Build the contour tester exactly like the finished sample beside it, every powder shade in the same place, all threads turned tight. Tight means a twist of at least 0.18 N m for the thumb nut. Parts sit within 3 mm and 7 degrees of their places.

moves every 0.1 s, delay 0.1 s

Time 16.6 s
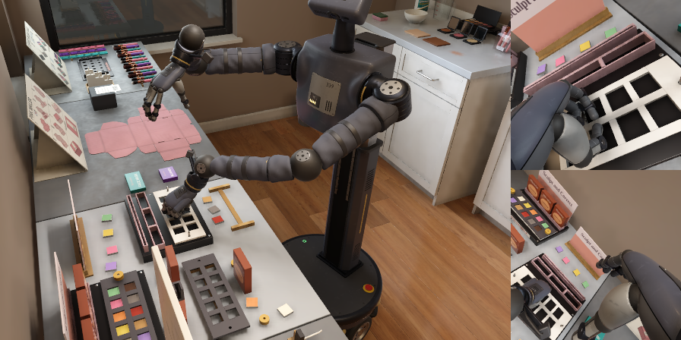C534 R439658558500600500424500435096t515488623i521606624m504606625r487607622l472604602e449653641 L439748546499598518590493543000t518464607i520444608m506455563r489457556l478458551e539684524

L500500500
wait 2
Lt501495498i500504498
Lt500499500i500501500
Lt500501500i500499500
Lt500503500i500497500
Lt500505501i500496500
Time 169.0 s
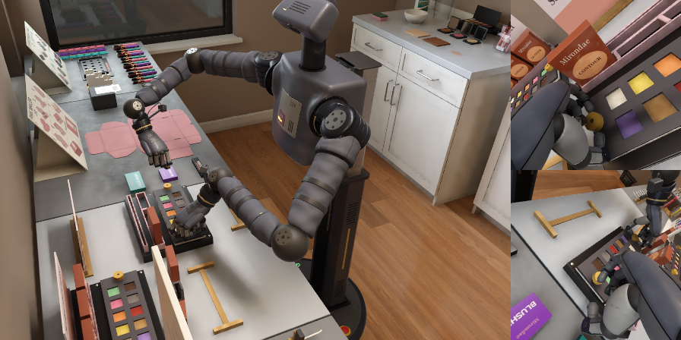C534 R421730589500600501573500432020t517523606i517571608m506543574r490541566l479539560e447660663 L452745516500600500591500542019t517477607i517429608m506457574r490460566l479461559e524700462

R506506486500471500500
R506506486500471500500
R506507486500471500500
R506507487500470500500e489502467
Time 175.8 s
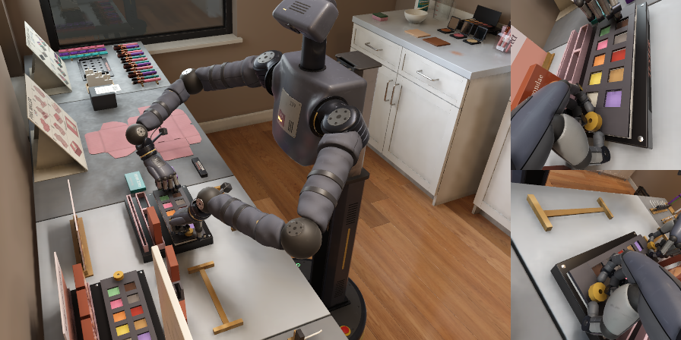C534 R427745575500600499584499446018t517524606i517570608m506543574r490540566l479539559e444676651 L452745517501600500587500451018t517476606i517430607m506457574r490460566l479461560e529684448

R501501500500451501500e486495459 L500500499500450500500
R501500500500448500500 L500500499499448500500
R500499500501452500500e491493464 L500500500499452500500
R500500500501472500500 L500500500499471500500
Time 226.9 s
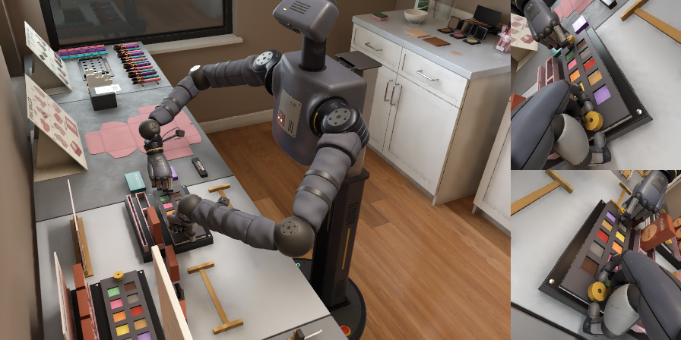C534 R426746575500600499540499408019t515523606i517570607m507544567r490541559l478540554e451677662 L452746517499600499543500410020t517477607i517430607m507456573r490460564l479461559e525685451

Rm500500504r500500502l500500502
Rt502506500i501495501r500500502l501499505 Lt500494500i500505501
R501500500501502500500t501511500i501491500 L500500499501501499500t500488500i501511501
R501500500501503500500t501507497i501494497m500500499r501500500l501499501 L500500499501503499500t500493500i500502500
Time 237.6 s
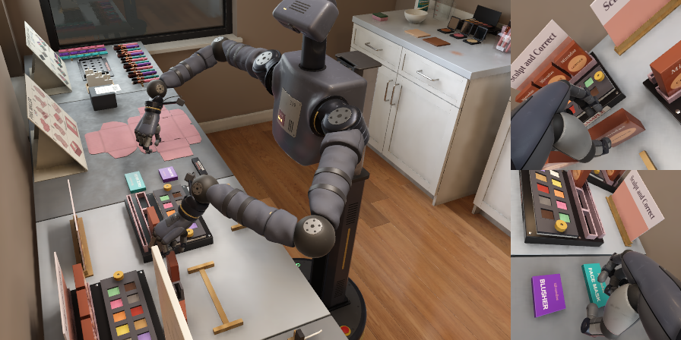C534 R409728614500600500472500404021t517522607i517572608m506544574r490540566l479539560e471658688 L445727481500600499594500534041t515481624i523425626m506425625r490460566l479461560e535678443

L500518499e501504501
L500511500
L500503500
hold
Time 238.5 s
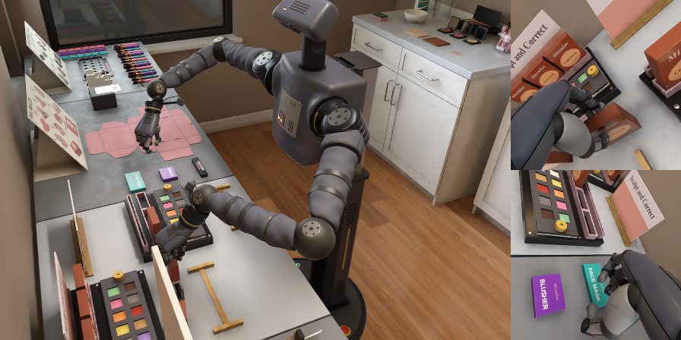C534 R409728614500600500472500404021t517522607i517572608m506544574r490540566l479539560e471658688 L445733481500600500594500534022t515472624i524436626m506435626r490460566l479461560e536680444

Lt500501500i500503499m500501500
Lt501496498i500504499m500501499r500500499l500500499
Lt501491497i499505499m500503499r500500497l501500497
Lt501490497
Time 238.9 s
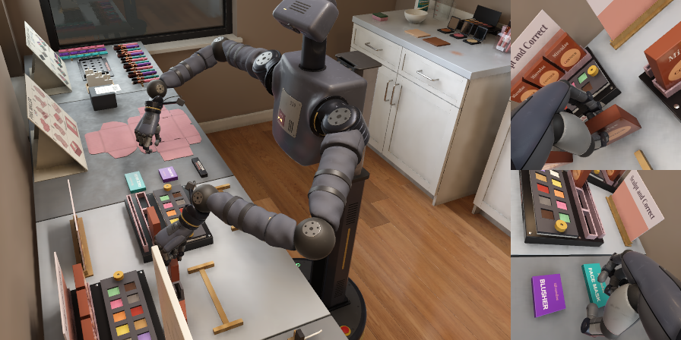C534 R409728614500600500472500404021t517522607i517572608m506544574r490540566l479539560e471658688 L445733481500600500594500534019t515472624i524439626m506437625r490460565l478461559e536680444

Lt501490498i499506499m500504499r500500497l501499497
Lt501491498i499506498r500500497
Lr500500497l501500498
Lr500500497l500500498
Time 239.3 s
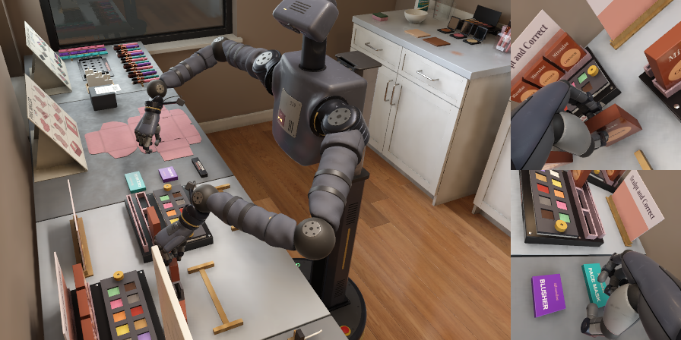C534 R409728614500600500472500404021t517522607i517572608m506544574r490540566l479539560e471658688 L445733481500600500594500534018t515471624i524439626m506438625r490460561l479460556e536680444

hold
L500492500r500499497l500500498
L500479501
L499464502t502491498l500499498
L498452504
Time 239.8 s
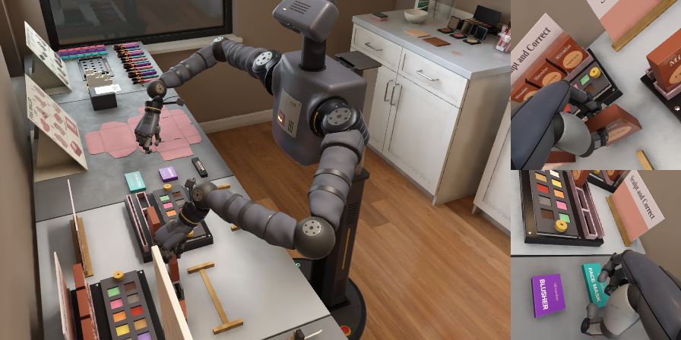C534 R409728614500600500472500404021t517522607i517572608m506544574r490540566l479539560e471658688 L445729481500600500594500534018t515471624i524439626m506438625r490459558l479460553e535679443

L497446507499499500500r499499499
L495446511e481477501
L493447515499499499500r500499499l500499499e476476504
L491449518e472476508
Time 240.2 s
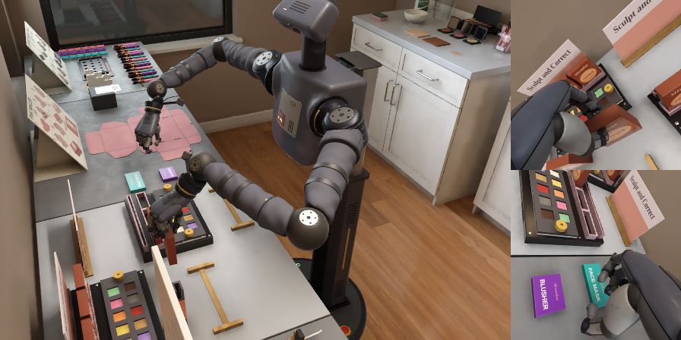C534 R409728614500600500472500404021t517522607i517572608m506544574r490540566l479539560e471658688 L444707484500600499594501535018t515471624i524439626m506438625r490459557l478459552e530670443

L489452523
L487454527r500499500
L484459533499499499500
L482465538
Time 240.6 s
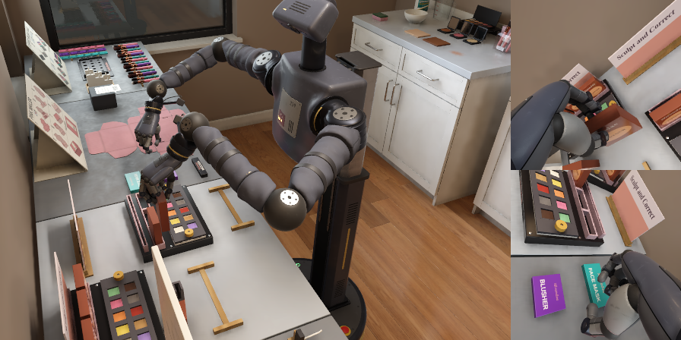C534 R409728614500600500472500404021t517522607i517572608m506544574r490540566l479539560e471658688 L439685493501600498594500535018t515471624i524439626m506438625r490458556l478458551e517660448

L479473542499499500500
L478484546
L478498547499499500500e467490538
L478512546e473490535
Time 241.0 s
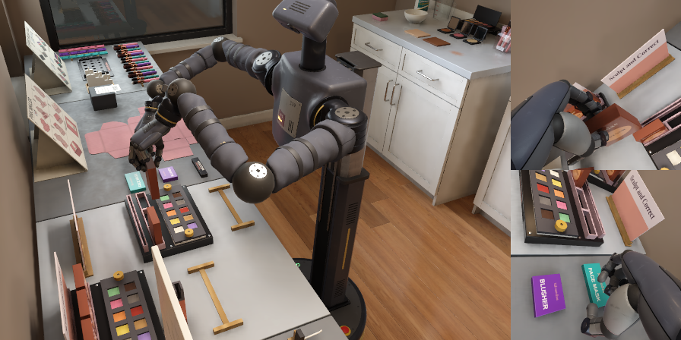C534 R409728614500600500472500404021t517522607i517572608m506544574r490540566l479539560e471658688 L430673512502600497593500537018t515471624i524439626m506438625r490457556l478458551e499653462

L480525541e480495529
L484536534500499500500e484508527
L487545526e489519521
L490550519500499501500e492524518
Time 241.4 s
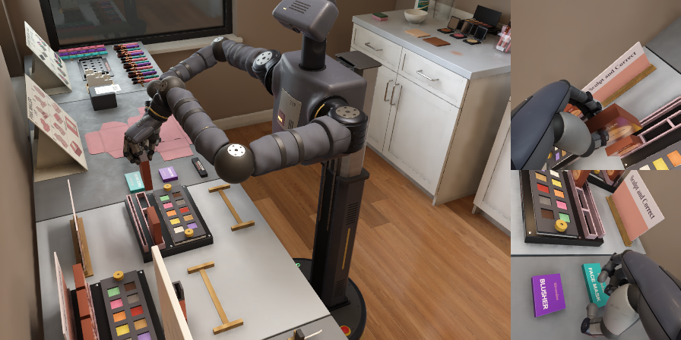C534 R409728615500600500472500404021t517522607i517572608m506544574r490540566l479539560e471658688 L421683530503600495592499538018t515471624i524439626m506438625r490457556l478458551e489652477

L493552513499499500500e497526512
L496552509e499526510
L498547506e501524507
L500537503
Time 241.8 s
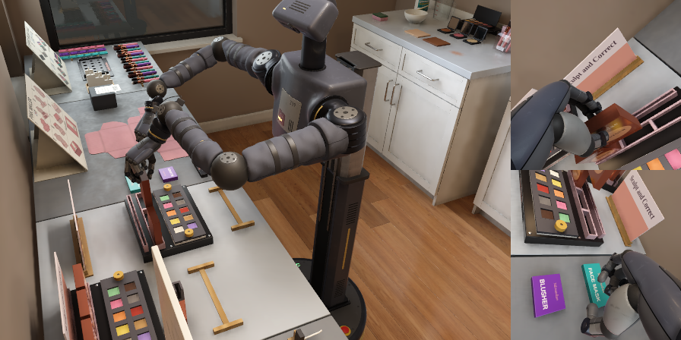C534 R409728614500600500472500404021t517522607i517572608m506544574r490540566l479539560e471658688 L418706537503600495592499539018t515471624i524439626m506438625r490457556l478458551e487663483

L500523501500499501500
R501500500 L500510500
L500501500500500500500
hold
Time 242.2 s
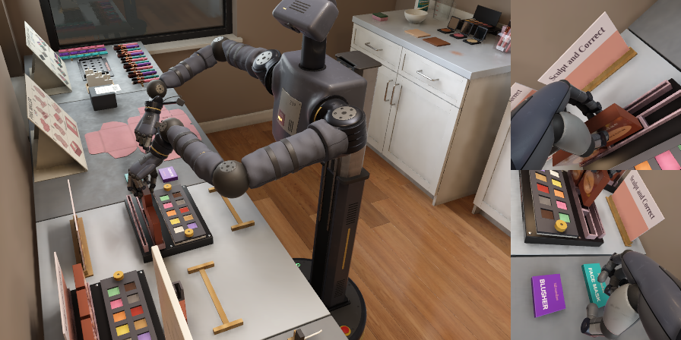C534 R409728614500600500472500404021t517522607i517572608m506544574r490540566l479539560e471658688 L417718538502600495592500540018t515471624i524439626m506438625r490457556l478458551e488669485

hold
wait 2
L501501499
L500502498
L500503498
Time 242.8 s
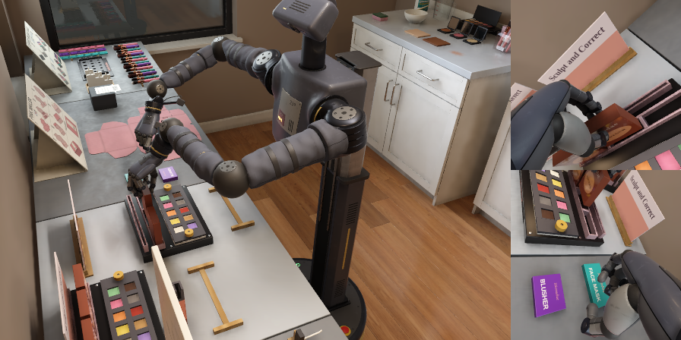C534 R409728615500600500472500404021t517522607i517572608m506544574r490540566l479539560e471658688 L417718538503600495592500540018t515471624i524439626m506438625r490457556l478458551e488669485

L500503498
L500503499
L500504500
L500504501499499500500
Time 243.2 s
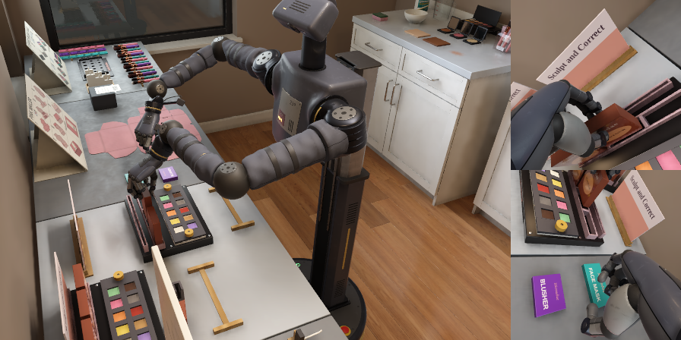C534 R409728615500600500472500404021t517522607i517572608m506544574r490540566l479539560e471658688 L417719537503600495592500540018t515471624i524439626m506438625r490457556l478458551e488669485

L500504502
R500500500 L500505501500499500500
L501505499501499500500
L501505498502500501500
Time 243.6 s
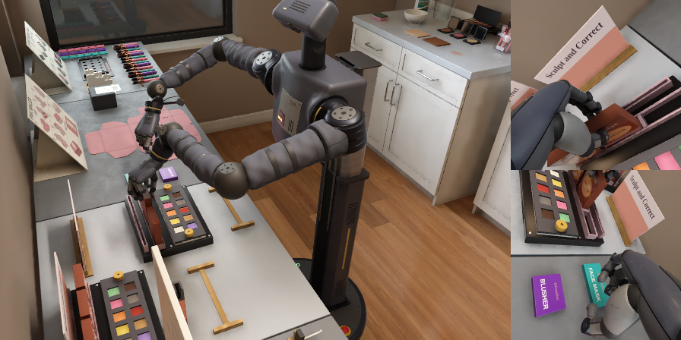C534 R409728615500600500472500404021t517522607i517572608m506544574r490540566l479539560e471658688 L417722537503600494591500541018t515471624i524439626m506438625r490457556l478458551e488671486

L501505498502500501500
L501505498502500501500
L501505498
L501505498502500501500
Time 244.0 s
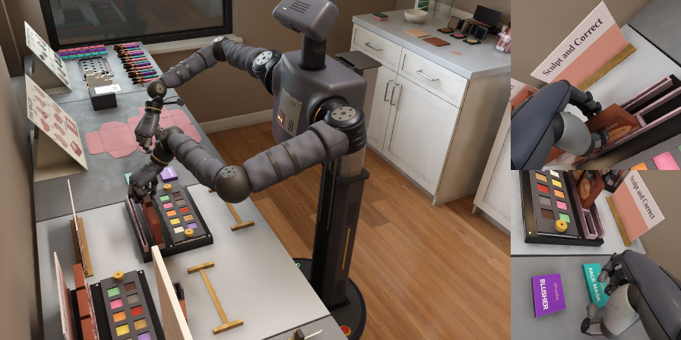C534 R409728614500600500472500404021t517522607i517572608m506544574r490540566l479539560e471658688 L417724537502600497591500541018t515471624i524439626m506438625r490457556l478458551e489672484

L501503499
hold
hold
L500500500t501493498i499504499m500503499
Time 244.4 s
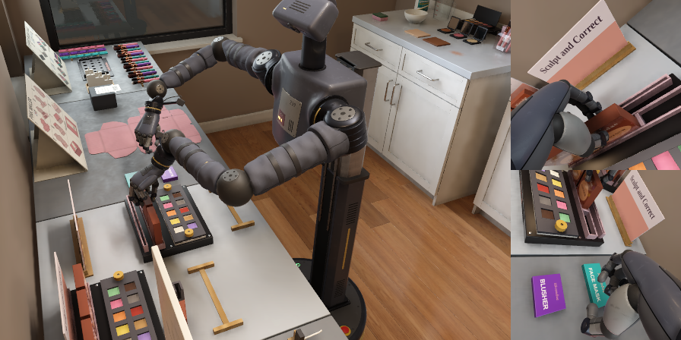C534 R409728614500600500472500404021t517522607i517572608m506544574r490540566l479539560e471658688 L418726536501600499591500541018t515471624i524439626m506438625r490457556l478458551e490674483

Lt500498500i500501500m500501500
Lt500501500i500499500m500499500
Lt500502500i500498500m500498500
Lt500503500i500497500m500496500
Lt500504500i500496500m500496500
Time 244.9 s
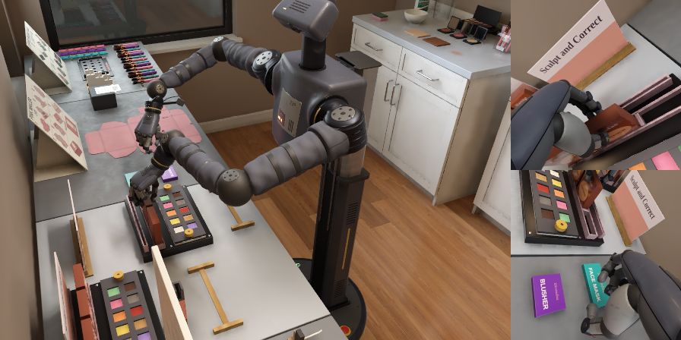C534 R409728614500600500472500404021t517522607i517572608m506544574r490540566l479539560e471658688 L417726536501600498591500541021t515473625i524437626m506436626r490457556l478458551e490674483

Lt500510500i500488500m500489500r500501502l500501504
Lt500507500r500502506l500501503
Lr500501505l501502506
Li500498499l501501503
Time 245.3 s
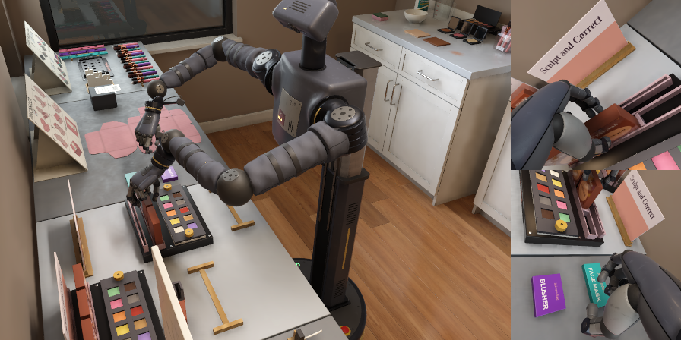C534 R409728615500600500472500404021t517522607i517572608m506544574r490540566l479539560e471658688 L417726536501600498591500541040t515481625i524426626m506426626r490459559l478459554e490674483

Lr500500502l500500503
Lr500500502l500500502
L501498499r500500502
L501486497r500500502
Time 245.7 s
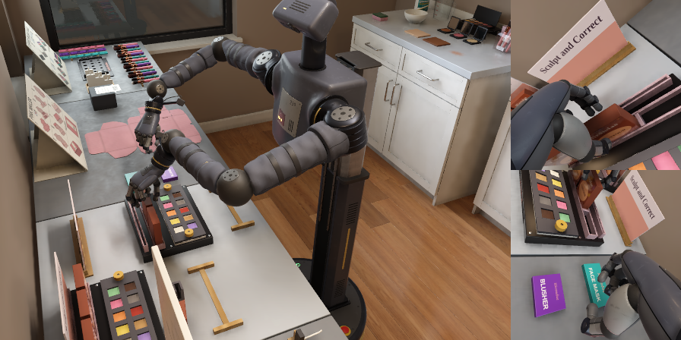C534 R409728615500600500472500404021t517522607i517572608m506544574r490540566l479539560e471658688 L418726536501600498591500541043t515482625i524424625m506424626r490459563l478460558e490674483

L503475492l501500501e500485490
L510478477500502500500r500500502e509486475
L517489461500503500500r500501501e521493461
L519496452501503500500e528497457
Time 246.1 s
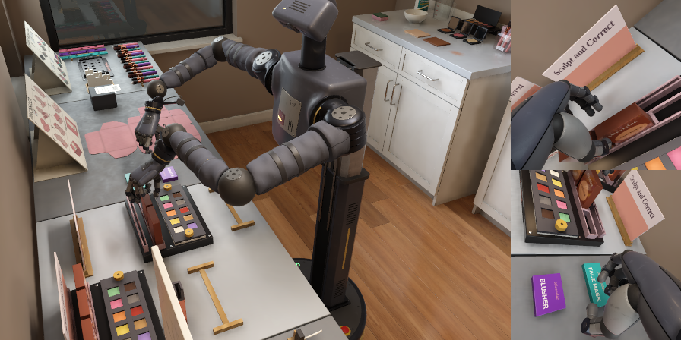C534 R409728615500600500472500404021t517522607i517572608m506544574r490540566l479539560e471658688 L420717529501600498592500539043t515482625i524424625m506424626r490459565l479461559e492669477

L519498451501503500500e531498459
L519499453500503499500e533497462
L519500454500503499500e535497465
L519500454500503500500e538497467
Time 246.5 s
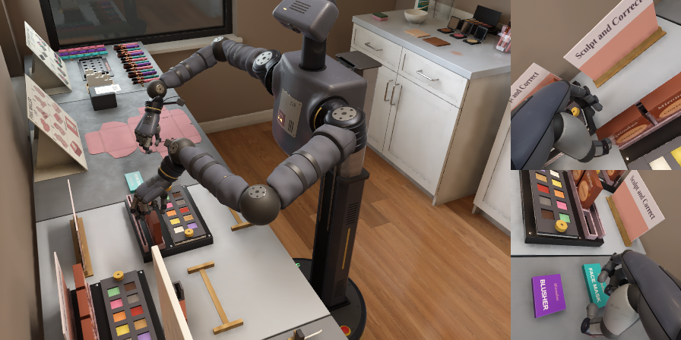C534 R409728614500600500472500404021t517522607i517572608m506544574r490540566l479539560e471658688 L429717508501600499594500535043t515482625i524424625m506424626r490460566l479461559e505668459

L520501453500502500500e539496470
L520501452500502500500e540495473
L519502452501503500500e541493476
L519502453501503500500
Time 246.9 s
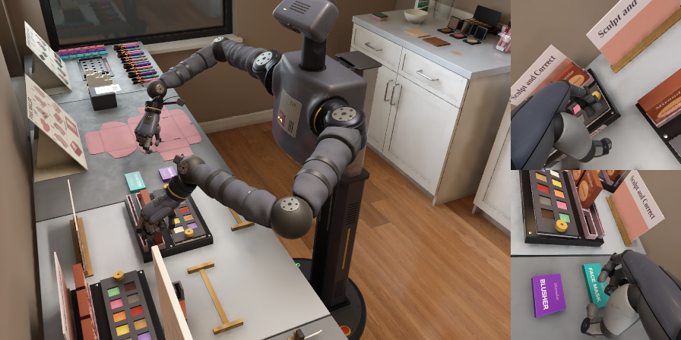C534 R409728614500600500472500404021t517522607i517572608m506544574r490540566l479539560e471658688 L438717487500600499595500531043t515482625i524424625m506424626r490460566l479461559e522666446

L519502453500503500500
L519503453500503500500
L519503453500503500500
L519503453500503500500
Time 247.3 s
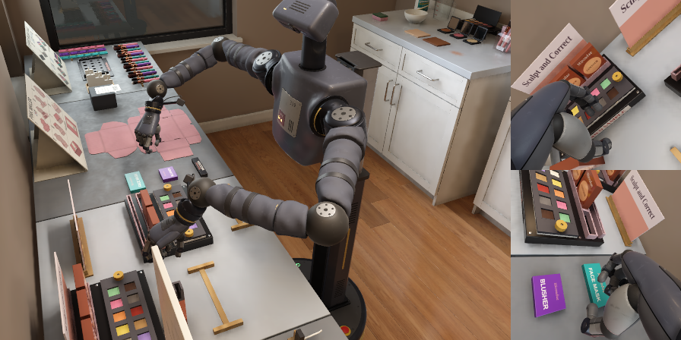C534 R409728615500600500472500404021t517522607i517572608m506544574r490540566l479539560e471658688 L446718466500600500596500527043t515482625i524424625m506424626r490460566l479461559e540664438

L519504453500502500500
L519505454500502500500
L518507456500503500500e524492497
L514510467
